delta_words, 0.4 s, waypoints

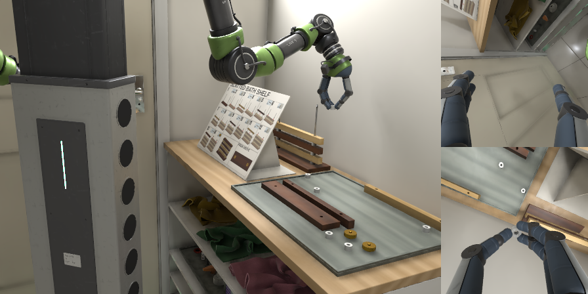R 359 231 1297, 1 100 -1, -79 1 61, 6, tips 0 -12 144, 12 12 147, -12 11 146. L -411 409 1339, 34 64 69, -29 77 -58, 126, tips 0 75 145, 12 -74 147, -12 -74 147. Base. Camera 475, 0 28 96, 100 -2 0

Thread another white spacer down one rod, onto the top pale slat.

R left 30 up 23 away 84 ccw 1 tipleft 1 close 6t500506499i500493497m500496498 L right 0 tipaway 0t500500500i500500500m500500500 B500500500
